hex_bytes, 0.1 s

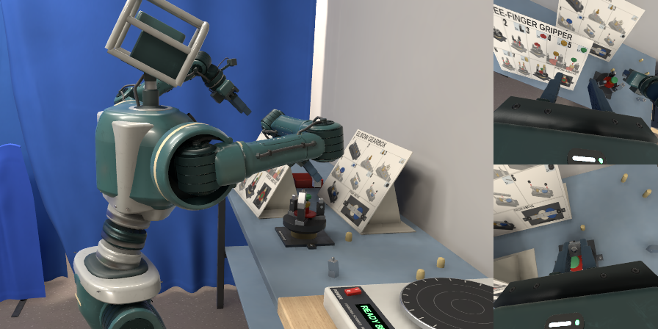R 215 380 1462, 63 77 12, 20 -1 -98, 19. L -3 214 1651, 67 70 24, 35 -1 -94, 50. Base. Camera 580, 1 23 97, 100 -3 0

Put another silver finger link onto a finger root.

7C77B882C7F0809819FF78008008008008008008CA800800800
